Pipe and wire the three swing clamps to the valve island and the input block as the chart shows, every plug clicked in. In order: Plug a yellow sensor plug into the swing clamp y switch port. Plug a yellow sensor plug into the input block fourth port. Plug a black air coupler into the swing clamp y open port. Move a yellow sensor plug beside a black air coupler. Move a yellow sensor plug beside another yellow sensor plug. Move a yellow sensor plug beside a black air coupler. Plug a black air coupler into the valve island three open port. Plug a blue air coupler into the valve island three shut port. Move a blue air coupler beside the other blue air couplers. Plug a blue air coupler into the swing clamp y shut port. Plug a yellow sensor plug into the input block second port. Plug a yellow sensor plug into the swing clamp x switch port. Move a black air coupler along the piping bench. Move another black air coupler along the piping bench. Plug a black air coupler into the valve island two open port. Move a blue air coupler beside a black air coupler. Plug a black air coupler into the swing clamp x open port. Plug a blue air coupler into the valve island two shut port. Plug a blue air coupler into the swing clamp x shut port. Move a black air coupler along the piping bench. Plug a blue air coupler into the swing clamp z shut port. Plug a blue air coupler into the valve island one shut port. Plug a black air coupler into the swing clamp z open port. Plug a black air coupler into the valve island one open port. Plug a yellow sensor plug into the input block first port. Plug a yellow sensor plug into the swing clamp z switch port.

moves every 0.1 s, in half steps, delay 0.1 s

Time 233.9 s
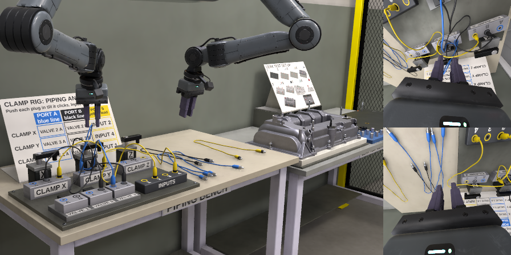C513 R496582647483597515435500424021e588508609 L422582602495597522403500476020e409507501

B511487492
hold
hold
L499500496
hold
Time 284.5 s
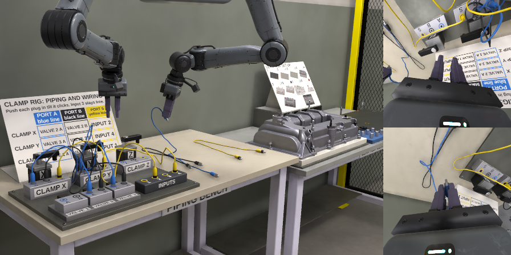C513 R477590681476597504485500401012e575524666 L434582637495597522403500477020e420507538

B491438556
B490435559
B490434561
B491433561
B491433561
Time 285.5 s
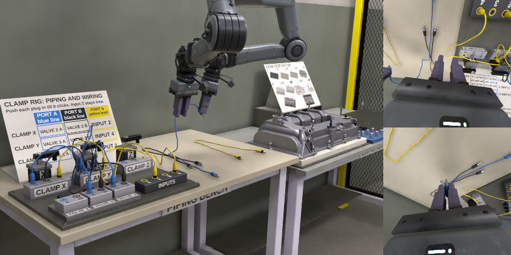C513 R512590705477597493530500405012e606524734 L492582647486597518422500437020e522507552

B493459537
B494466531
B495474524
B497483517
B498491509
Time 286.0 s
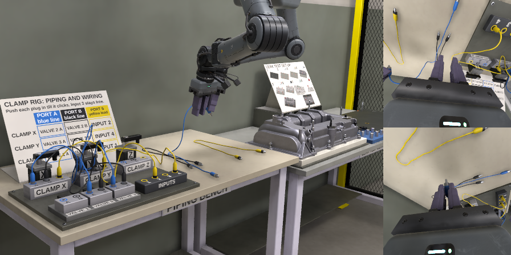C513 R520590715478597490541500409012e609524757 L507582655484597516431500428020e550507565

hold
hold
hold
hold
hold
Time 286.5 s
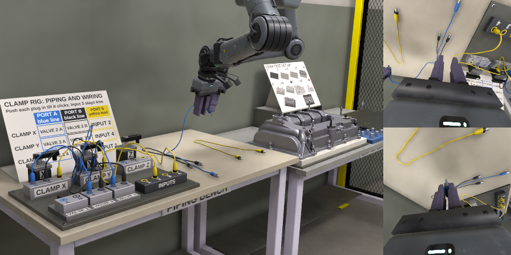C513 R520590715478597490542500409012e609524760 L508582655484597515431500427020e553507566

hold
L499510498496500495500
L501524496491500490500
L505538494484498484500
L505548490481498479500
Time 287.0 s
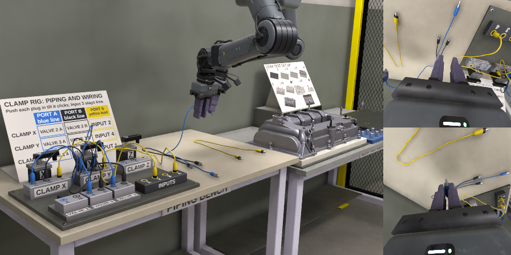C513 R520590715478597490542500409012e609524760 L508586654489599511432500427020e558509571

L508554491480498475500
L507556489478498476500
L503556491478498476500
L503554489477498474500
L507552489477496474500
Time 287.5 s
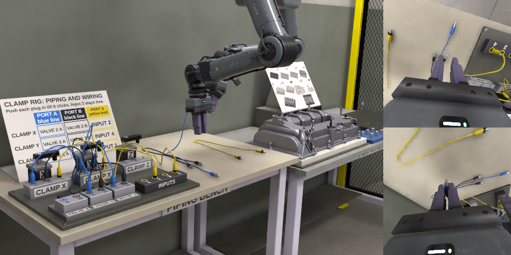C513 R520590715478597490542500409012e609524760 L509602651512599490433501425020e564520593

L505552490478498476500
L505552490476498476500
L506552492478498476500
L505550490480498475500
L503544491480498477500
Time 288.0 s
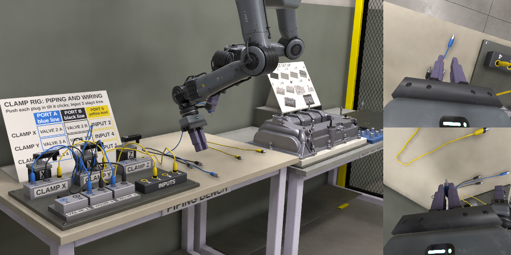C513 R520590715478597490542500409012e609524760 L511616649536588470435501424020e553528608

L503532495484498484500
L501522497491498490500
L501510497494500495500
hold
L500500500
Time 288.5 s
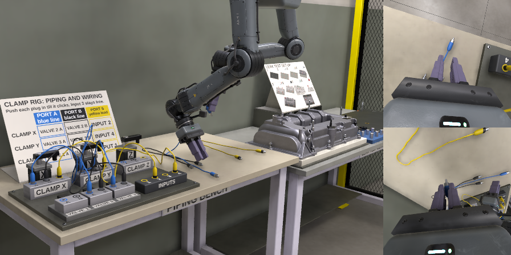C513 R520590715478597490542500409012e609524760 L512623647546580461436500423020e543531617

hold
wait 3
L509506489499506496500
L519512479496514495500
L525514473492518494500
L527516473491520492500
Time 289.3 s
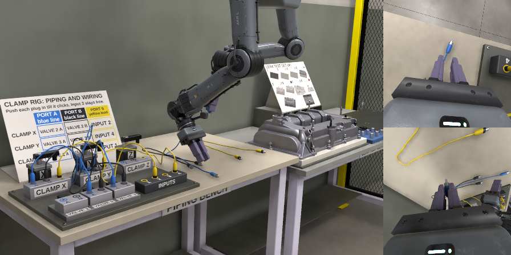C513 R520590715478597490542500409012e609524760 L514624645546578458432500427020e543531616

L525516473493520492500
L525516473494518494500
L520518477494514495500
L514518485494510495500
L508520491
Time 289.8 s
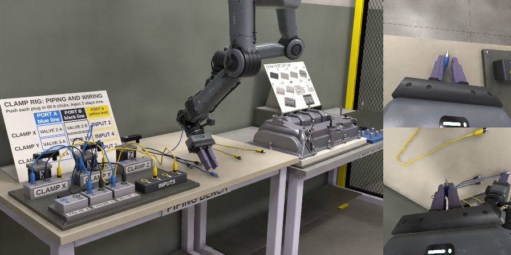C513 R520590715478597490542500409012e609524760 L521629638542572445420500440020e540531613

L505520494500502500480
L503514497
L500506500
hold
hold
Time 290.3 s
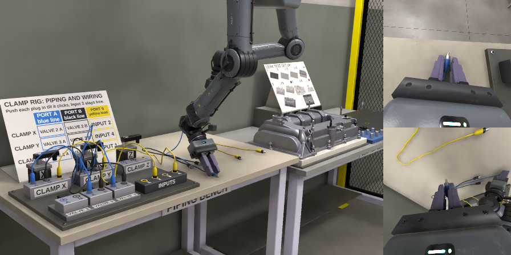C513 R520590715478597490542500409012e609524760 L522633636541571443419500442020e538531615

hold
hold
hold
hold
hold
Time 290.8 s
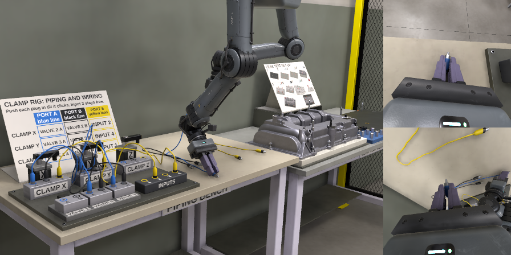C513 R520590715478597490542500409012e609524760 L522633636541571443419500442012e538531615

hold
L500498500
L500494500
L500476500506500505500
R501500502 L500456500513500508500
R509496508500508500500 L499448498516498512500
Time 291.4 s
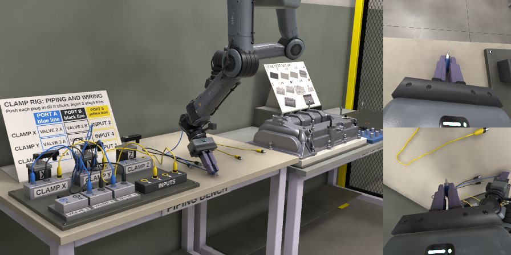C513 R520590716478597490542500409012e609524760 L522631637540573444419500442012e540531612

R516488518501516502500 L496448501517498514500
R524482530499524504500 L489448506518494517500
R529480539500530506500 L481448512519490521500
R532478542500532506500 L476448516522490522500
R532476542500532506500 L474450517522488524500
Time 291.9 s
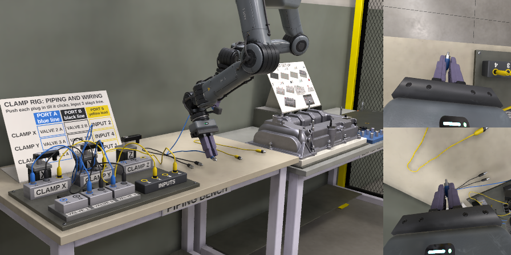C513 R525587721474596494525501403012e616519767 L520616638530587460422498438012e553526598

R534476542500534506500 L473450515523488526500
R533476544500534506500 L474448517523488526500
R533478544500532506500 L472448517524488524500
R532478542500532506500 L471448515524488524500
R534478542501534504500 L471448515523488526500
